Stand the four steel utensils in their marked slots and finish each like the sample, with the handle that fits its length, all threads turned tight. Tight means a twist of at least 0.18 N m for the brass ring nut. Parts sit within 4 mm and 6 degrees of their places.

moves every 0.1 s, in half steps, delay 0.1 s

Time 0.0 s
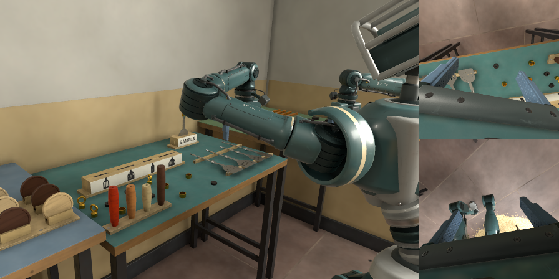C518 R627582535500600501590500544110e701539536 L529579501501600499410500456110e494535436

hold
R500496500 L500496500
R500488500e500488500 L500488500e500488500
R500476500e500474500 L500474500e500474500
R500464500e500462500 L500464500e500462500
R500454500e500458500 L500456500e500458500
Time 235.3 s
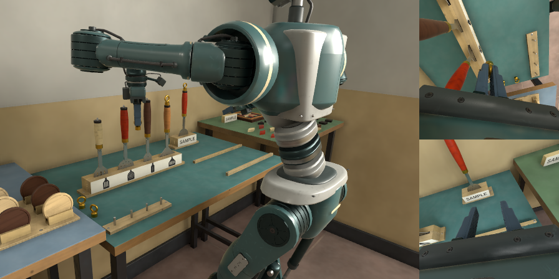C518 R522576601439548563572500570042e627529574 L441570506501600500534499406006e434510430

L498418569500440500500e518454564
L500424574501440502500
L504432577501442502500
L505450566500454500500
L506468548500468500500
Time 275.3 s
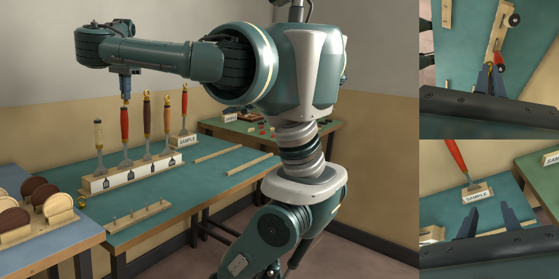C518 R522576601439548563572500570042e627529574 L431550510501600500420501560006e435507437

L491504528501488502500
hold
L500500500
hold
L500500500
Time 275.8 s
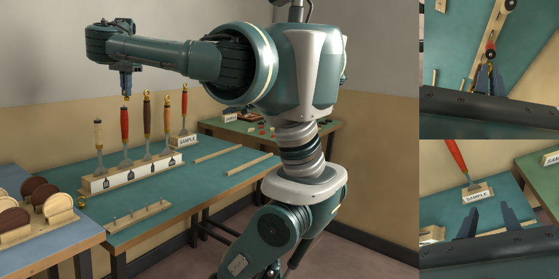C518 R522576601439548563572500570042e627529574 L429550518501600500415501552006e437506444

L497502497
L494504492
L493504490
L494504492
L495504494
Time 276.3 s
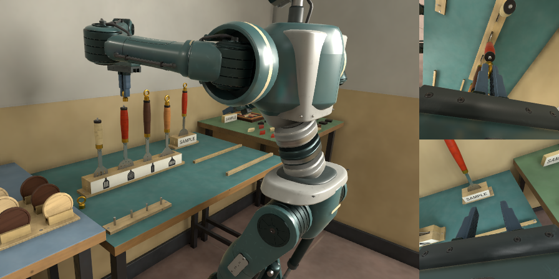C518 R522576601439548563572500570042e627529574 L428551516501600500415501552006e437506443

L497506493
L497508493
L495508494
L497508497
L499510498
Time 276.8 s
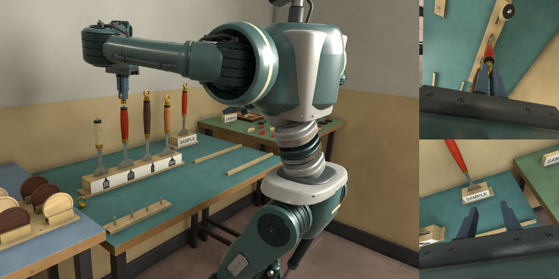C518 R522576601439548563572500570042e627529574 L427552515501600500415501552006e436507441

L500510500
L500510500
hold
hold
hold
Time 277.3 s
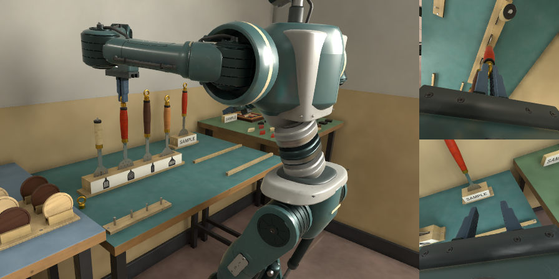C518 R522576601439548563572500570042e627529574 L427555514501600500415501552006e436508441

hold
L500500500500528500500
L500500500500560500500
L500500500500584500500e500496500
L500500500500600500500
L501500502500606500500
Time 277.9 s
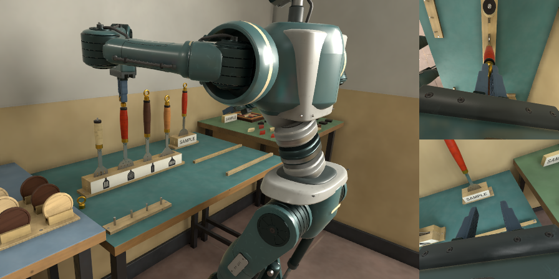C518 R522576601439548563572500570042e627529574 L427555515501600500449501586006e436508441

L501500502500608500500
L500500500500610500500e501496502
L500500500500610500500
L500500500500608500500
L500500500500608500500
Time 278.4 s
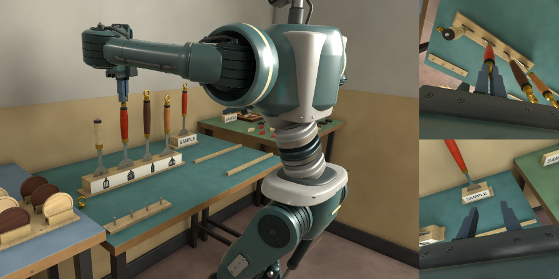C518 R522576601439549563572500570042e627530574 L427555515501600500546500589006e436509441

L500500500500610500500e500500500
L501500502500602500500
L501500502500564500500
L500500500
hold
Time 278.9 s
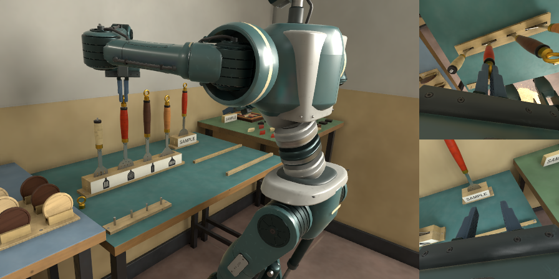C518 R522576601439548563572500570042e627529574 L427555515501600499596500529006e436509442

hold
L500500500500500500500
L500500500500500500533
L500500500500496500500
L500500500500468500500
L500500500500424500500e500494500
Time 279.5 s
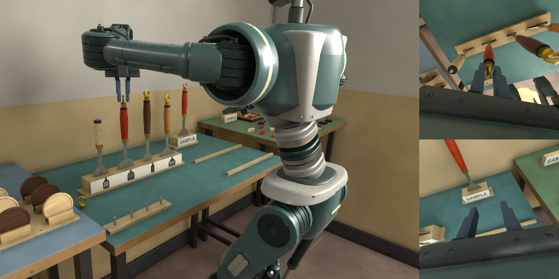C518 R522576601439548563572500570042e627529574 L427555515501600500594499533020e436509441

L500500500500392500500
L500500500501384502500
L499502498501382502500
L499500498500382500500e500494500
L500500500502382499500
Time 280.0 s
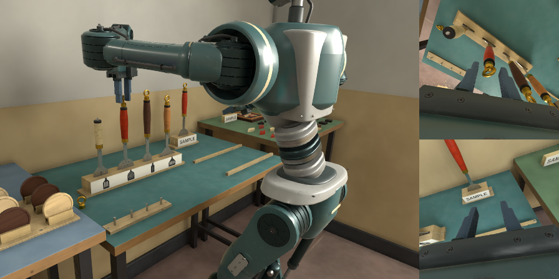C518 R522576601439548563572500570042e627529574 L427555515500600500523500597039e436509441

L500498500502382499500
L500500500500382500500
L500500500500382500500e501492502
L500500500500382500500
L500498500500382500500
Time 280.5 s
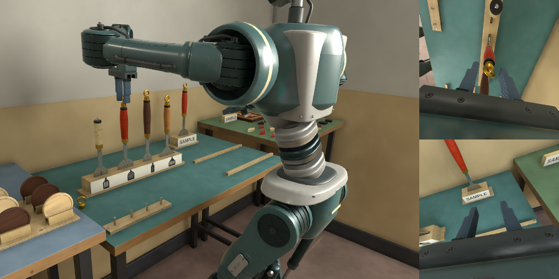C518 R522576601439549563572500570042e627529574 L427555515500600500423500564039e436508441

L500500500500384500500
L502502499500384500500e500496500
L502500499502382499500
L500498500502382499500
L500500500500382500500e501496502
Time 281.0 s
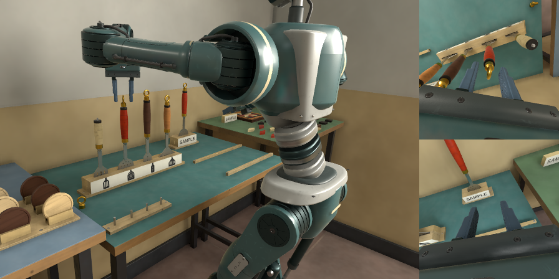C518 R522576601439548563572500570042e627529574 L427555515500600500408500460039e436508441

L500502500499382498500
L500500500502382499500
L500500500502382499500
L500500500500382500500e500496500
L500500500500382500500
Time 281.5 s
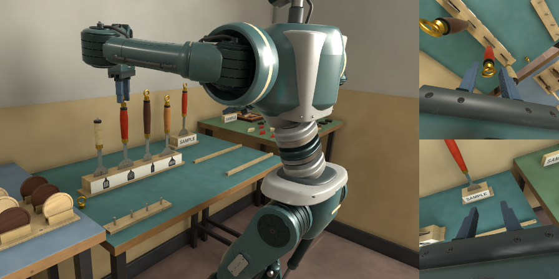C518 R522576601439548563572500570042e627529574 L427555515501600500495500400039e436508441

L501498502500382500500e501492502
L500500500500382500500
L498500501500382500500
L500502500502382499500e499498498
L500500500502410499500
